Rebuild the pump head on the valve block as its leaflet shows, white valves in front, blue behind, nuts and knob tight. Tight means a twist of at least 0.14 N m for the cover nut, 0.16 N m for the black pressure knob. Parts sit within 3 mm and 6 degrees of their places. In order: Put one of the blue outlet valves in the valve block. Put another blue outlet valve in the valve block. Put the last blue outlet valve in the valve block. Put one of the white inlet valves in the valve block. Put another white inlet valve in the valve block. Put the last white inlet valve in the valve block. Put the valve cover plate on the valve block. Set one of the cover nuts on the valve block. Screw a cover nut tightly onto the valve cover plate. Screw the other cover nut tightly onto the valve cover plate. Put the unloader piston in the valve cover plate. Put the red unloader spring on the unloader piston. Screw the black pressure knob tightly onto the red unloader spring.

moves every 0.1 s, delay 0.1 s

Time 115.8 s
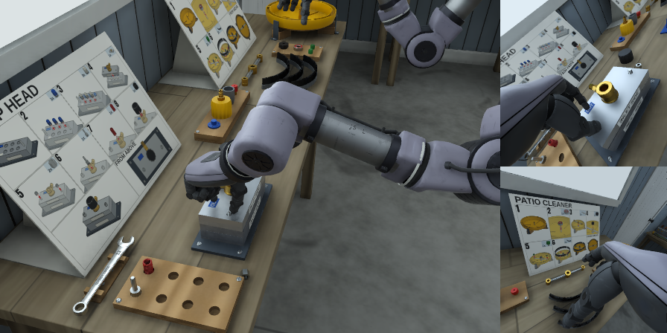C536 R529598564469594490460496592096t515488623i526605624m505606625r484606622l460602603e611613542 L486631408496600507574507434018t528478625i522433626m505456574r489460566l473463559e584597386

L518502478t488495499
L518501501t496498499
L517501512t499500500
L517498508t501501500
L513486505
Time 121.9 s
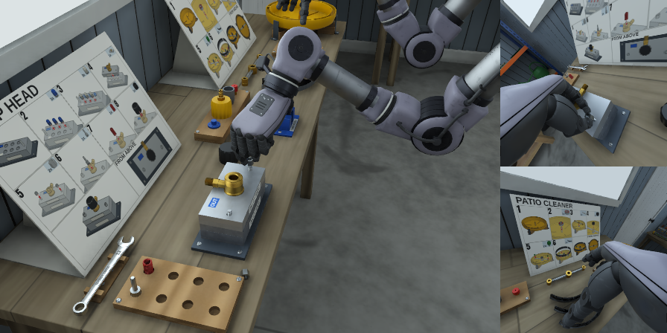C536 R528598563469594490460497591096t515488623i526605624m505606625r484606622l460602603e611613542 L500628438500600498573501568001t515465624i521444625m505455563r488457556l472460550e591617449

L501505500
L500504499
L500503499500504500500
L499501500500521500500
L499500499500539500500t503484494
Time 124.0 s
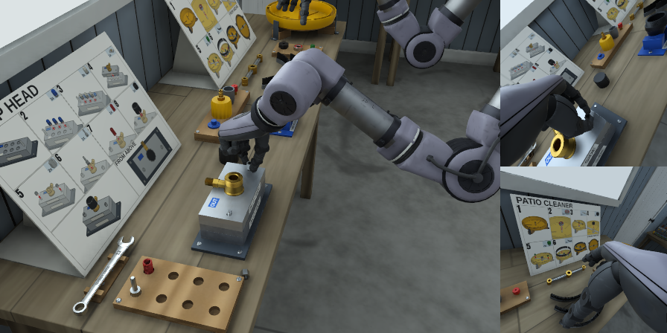C536 R528598563469594490460497591096t515488623i526605624m505606625r484606622l460602603e611613542 L498631439498600500575501433007t515471625i521443625m505455563r488457556l472460550e589613410

L495500487t501495499i500497500
L511500479i500497500
L519501487i500496500m500501504r500502504l500501503
L517500502t500501500m500501506r500501505l501502505
L516500510m500500506r500501505l501502506
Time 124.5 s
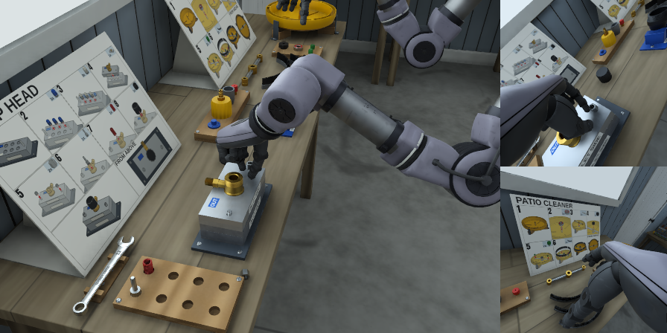C536 R528598563469594489460497591096t515488623i526605624m505606625r484606622l460602603e611613542 L499631434497600500575502433007t515469624i522437626m505456565r488458558l472461552e592612403

L518501513501501499500m500500506r500501505
L508502518i499507499
L489500522i499507499l500500501
L480499513i500502500m500500501l500500501
L483500498i500499500m500500501r500500501l500500502
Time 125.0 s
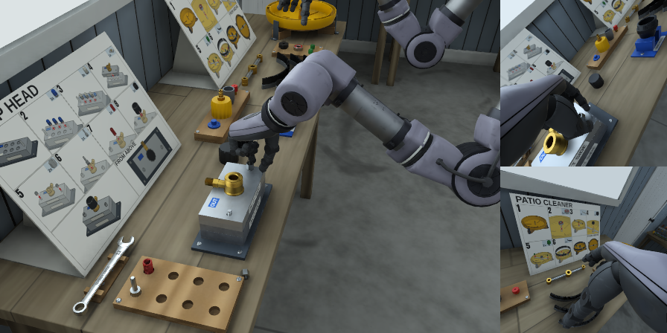C536 R528598563469594490460497591096t515488623i526605624m505606625r484606622l460602603e611613542 L502631441498600500574502433008t515470624i522438626m505456572r489459564l473463557e592615410

L484500489m500500501
L482499488t495499500m500500501
L492498482t493495499
L508499477t495490498
L519502487t499496499r500500501
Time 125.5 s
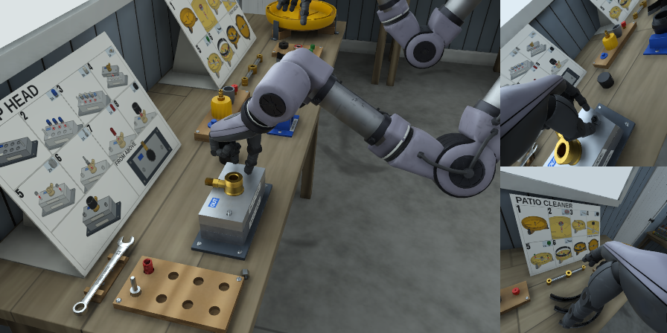C536 R528598563468594490460496591096t515488623i526605624m505606625r484606622l460602603e611613542 L494631437498600500574502433011t515473625i522437626m505456573r489459565l473463559e587612409

L518501503t500499500m500500501
L516500511
L518501512t501501500
L507502516i500507499
L488500521
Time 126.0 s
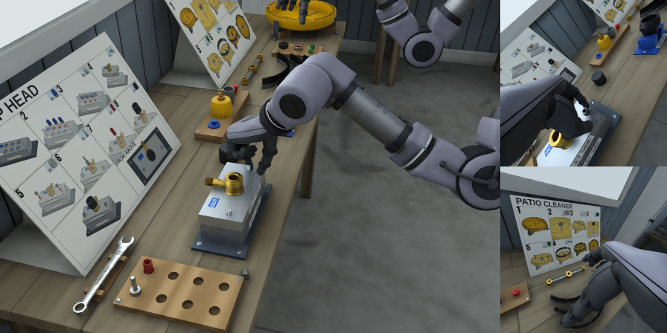C536 R528598563469594490460497591096t515488623i526605624m505606625r484606622l460602603e611613542 L503631437498600500574502433010t514470624i522432626m505456574r489459566l473463559e594614403

L480498513
L484499498i500499500
L484500489
L482500488t495497500
L492498482t494493499
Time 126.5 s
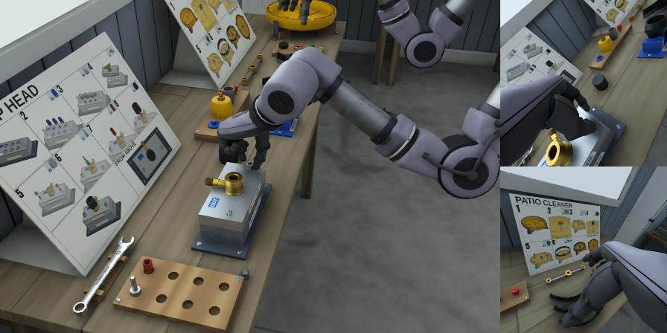C536 R529598563469594490460497591096t515488623i526605624m505606625r484606622l460602603e611613542 L498632441499600500574501433014t520476625i522437626m505456574r489459566l473463559e588613412

L510499478t497490499
L520501487t500497500
L517501503t501500500
L515500510t501502500
L518501512i500503499
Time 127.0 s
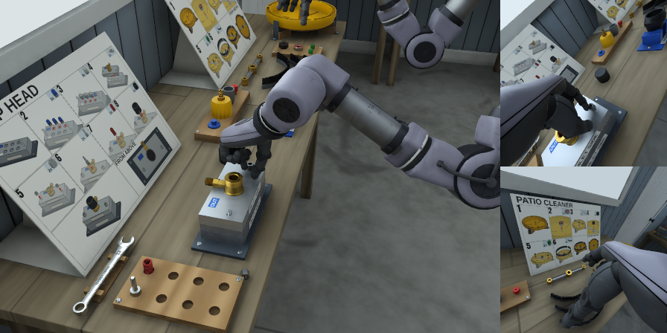C536 R528598563468594490460497591096t515488623i526605624m505606625r484606622l460602603e611613542 L500631435497600500574502433009t515469624i522433626m505456574r489459566l473463559e593613403

L507502516i499506499
L489501521i499507498
L481499514i500502500
L483499498i500499500
L484500489
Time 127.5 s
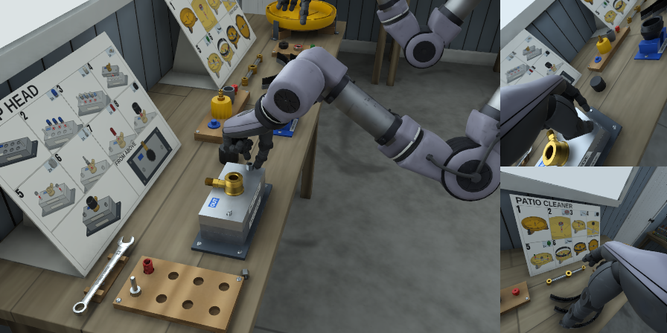C536 R528598564469594490460496591096t515488623i526605624m505606625r484606622l460602603e611613542 L499631442498600501574502433010t517473625i522438625m505456574r489459566l473463559e589614412

L482499488t495497499i500499500
L493499483t494492498
L510499478t498491498
L520501487t500498500
L517500503t501501501
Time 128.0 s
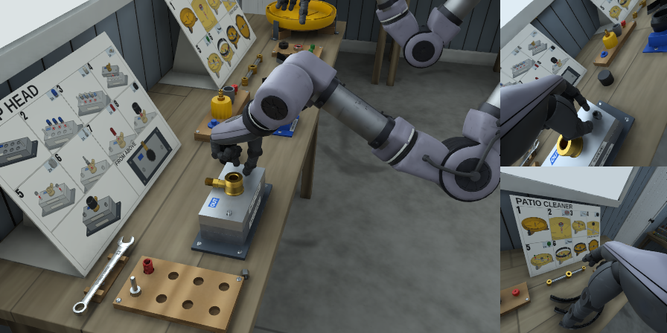C536 R528598563469594490460497591096t515488623i526605624m505606625r484606622l460602603e611613542 L497631435498600500574502433008t514469624i522437625m505456574r489459566l473463559e589611405

L516500511
L518501512
L506502516i499507499
L488501521i499507499
L480499514i500501500
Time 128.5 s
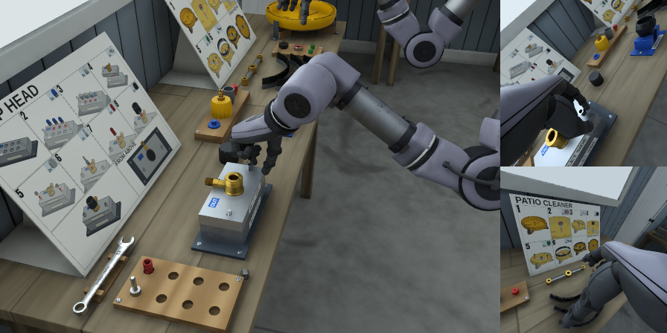C536 R529598563469594490460497591096t515488623i526605624m505606625r484606622l460602603e611613542 L504631438498600500574502433009t515470625i522436626m505456574r489459566l473463559e594614406

L484499498
L484500489
L482499488t495497499
L492499483t494493498
L510500478t497490498
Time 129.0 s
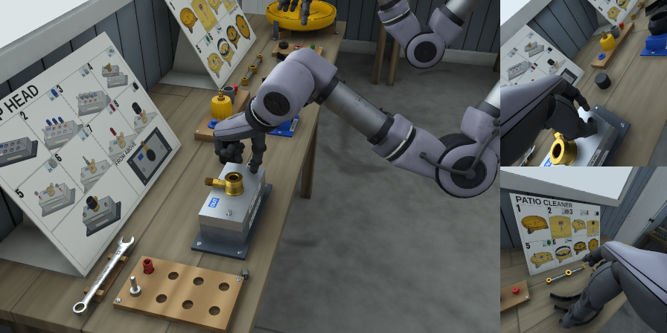C536 R528598563469594490460497591096t515488623i526605624m505606625r484606622l460602603e611613542 L495631439499600500574501433015t516477626i522437626m505456574r489459566l473463559e587613411

L520501486t500497500
L518500502t501500500
L515500511t501502500
L518501513
L508502517i499506498
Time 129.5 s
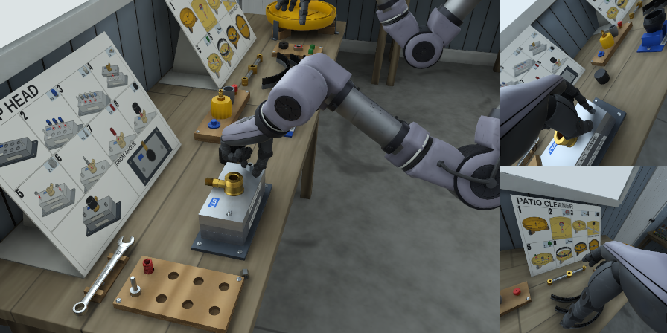C536 R527598563468594490460497591096t515488623i526605624m505606625r484606622l460602603e611613542 L501631435497600500574502433010t514469624i522431627m505456574r489459566l473463559e593613403

L489501521i499507498
L480499514i500501500
L483499498
L484500489t499498500
L482499488
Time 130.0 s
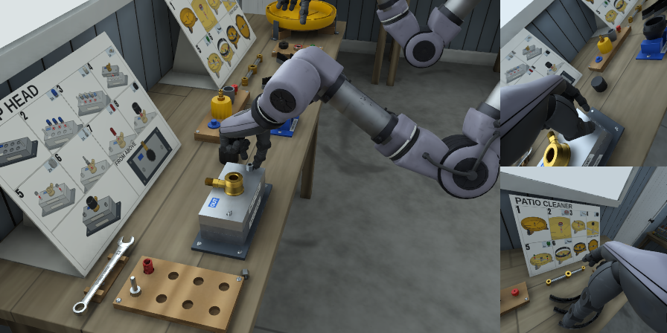C536 R528598563469594490460496591096t515488623i526605624m505606625r484606622l460602603e611613542 L499631442498600501574502433011t519473625i522437626m505456574r489459566l473463559e589614412

L492498482t494493499
L510499478t497490499
L520502486t500497500
L517501503t501500500
L515500511t501502500
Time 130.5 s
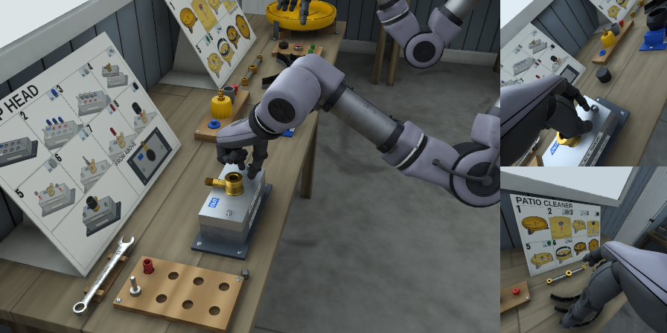C536 R528598563469594489460497591096t515488623i526605624m505606625r484606622l460602603e611613542 L499631433498600500574502433007t514468624i522437626m505456574r489459566l473463559e591612403

L520501511
L517502504
Li499507498
Li500502499
Li500499500
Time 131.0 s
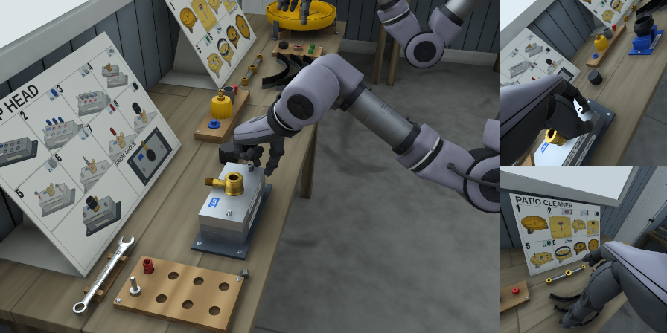C536 R528598563469594490460497591096t515488623i526605624m505606625r484606622l460602603e611613542 L505631436498600500574502433008t515470624i522437626m505456574r489459566l473463559e596614402

hold
hold
L489500514t500503500i500497500
L480500525i500497500
L479500518
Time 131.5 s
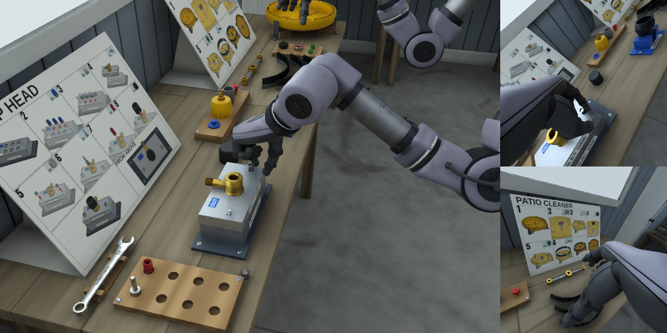C536 R528598563469594490460497591096t515488623i526605624m505606625r484606622l460602603e611613542 L504631438498600500574502433010t514471624i522436625m505456574r489459566l473463559e594614405

L484499498
L484500488
L480497490
L483485494t493495499
L492474498t495490498
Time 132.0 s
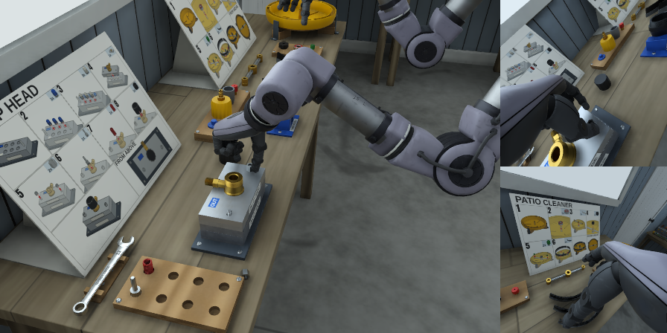C536 R528598563469594490460497591096t515488623i526605624m505606625r484606622l460602603e611613542 L494631440499600500574501433020t516480625i522434625m505456574r489459566l473463559e584612412

L504473499500500500500t499496499
L509477498t500499500
L506487498t501501500
hold
hold
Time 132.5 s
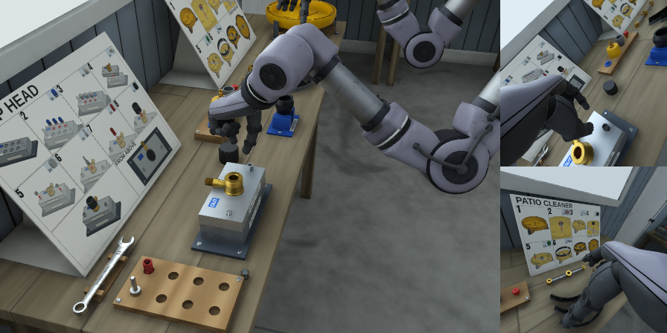C536 R528598563469594490460497591096t515488623i526605624m505606625r484606622l460602603e611613542 L495620439498600500574502433013t514473624i522434625m505456574r489459566l473463559e583610410

hold
hold
Lt500504501i500494501
Lt500515503i502482503
Lt500528501i503470501
Lt501532498i503470498
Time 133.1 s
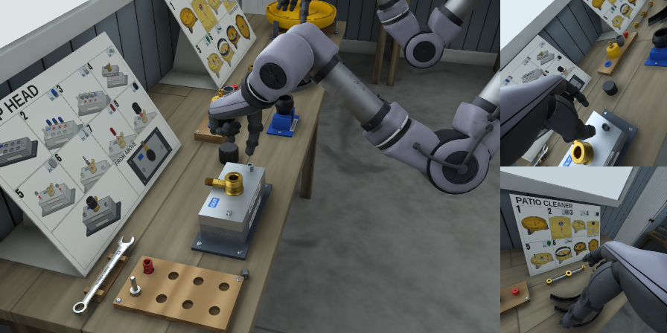C536 R528598563469594490460497591096t515488623i526605624m505606625r484606622l460602603e611613542 L495620439498600500574502433038t514489627i524415628m505456574r489459566l473463559e582610410

Lt501524496i502480496
hold
hold
Lt500501500
hold
hold
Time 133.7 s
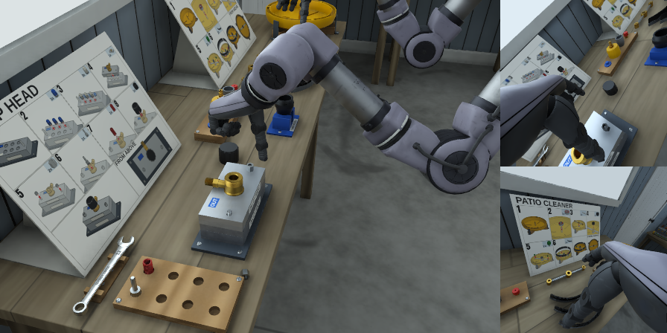C536 R528598563469594490460497591096t515488623i526605624m505606625r484606622l460602603e611613542 L495620439498600500574502433072t515513623i526395624m505456574r489459566l473463559e582610410

L502501499500494500500t500494501i500505501
L504503499500489500500t500491501i499508501
L505505499500486500500t500489501i499510501
L505505499500485500500t500489500i499510500
L505505499500485500500t500490495i499510496
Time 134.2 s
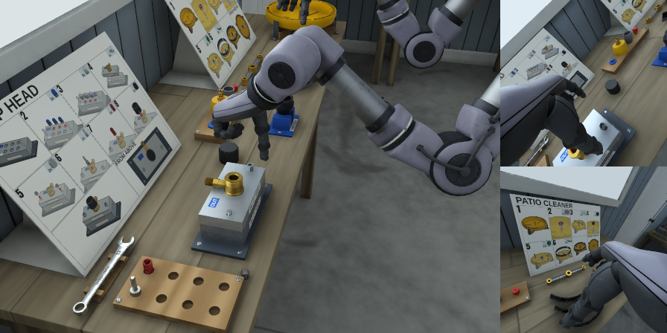C536 R528598563469594490460497591096t515488623i526605624m505606625r484606622l460602603e611613542 L496621439498600500583502444058t515503624i525403626m505456574r489459566l473463559e585612411

L504505499500485499500t500489490i499511491
L504506499500484499500t500490486i500510487
L504505499500484500500t500490488i500509488
L504506499499485500500t500490493i500509493
L503507499499485499500t500490498i499509498
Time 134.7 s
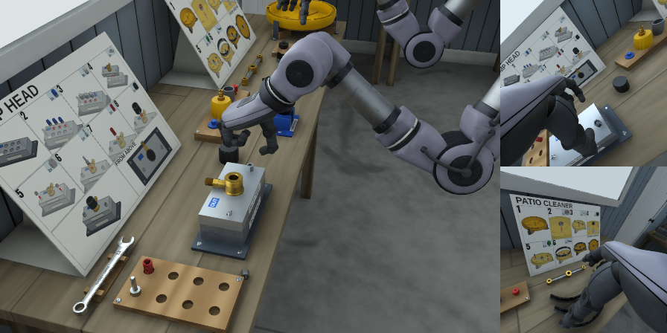C536 R528598563469594490460497591096t515488623i526605624m505606625r484606622l460602603e611613542 L498623438499600501595501469031t516485611i524422612m505456574r489459566l473463559e590616418

L502507500500485499500i500505500
L502507500500485500500i500505500
L501507500500485500500t500499500i500504500
L501507500500485500500
L500506500499485500500t500499500
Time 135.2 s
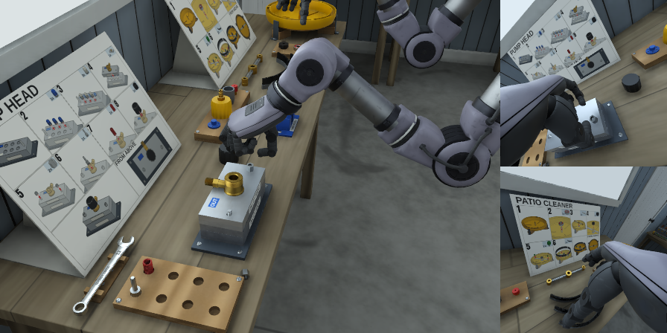C536 R528598563469594490460497591096t515488623i526605624m505606625r484606622l460602603e611613542 L500627438500600500600500496016t516475609i523432610m505456574r489459566l473463559e594619427

L500507500499486499500t500501499i500502499
L500507501500491500500t500498499i500505498m500500498r500500499l500500499
L500507500500495500500t500499500i500500499m500501500r500501500l500500501
Lt500498500i500501500m500500499l500500501
Li500497501m500500501
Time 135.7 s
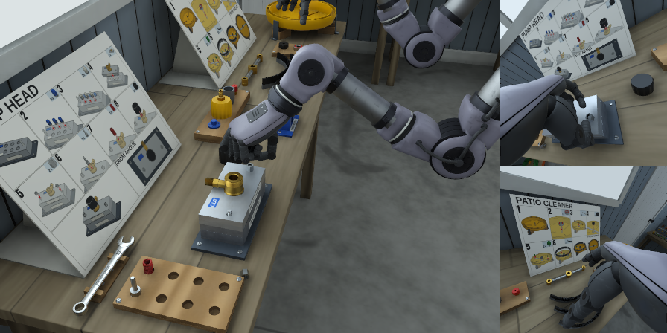C536 R528598563469594490460497591096t515488623i526605624m505606625r484606622l460602603e611613542 L500631438500600500599500516013t516474608i522436609m505457573r489460565l473463559e595620434

hold
hold
L500506500500489500500t500497500i500504500
L500511500500480500500t500495500
L500512501500484500500i500505500
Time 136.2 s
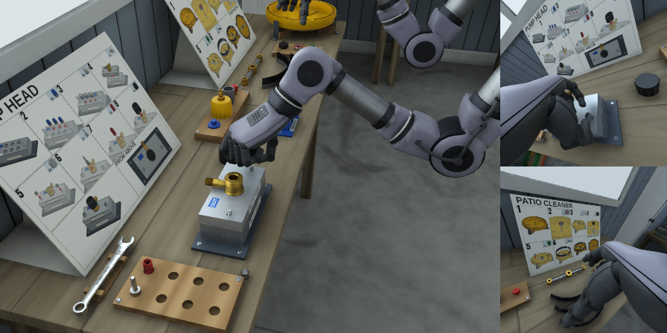C536 R528598563469594490460497591096t515488623i526605624m505606625r484606622l460602603e611613542 L500633437500600500596500526011t516472608i522436610m505457574r489460566l473463560e596620436

L500509500i500505500
L500505499i500505500
Lt500504500i500505500
Li500505500
Lt500501500i500501500
